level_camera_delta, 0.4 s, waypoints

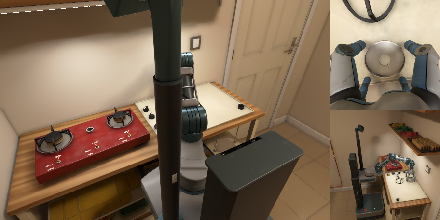R 25 674 1129, 0 100 0, -87 0 50, 135, tips 0 -77 158, 77 0 158, 0 77 158, -77 0 157. Base. Camera 711, -2 57 82, 100 3 0

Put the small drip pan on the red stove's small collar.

R500516500500500500467t500511500i485500500m500486500r515500500 B500500500
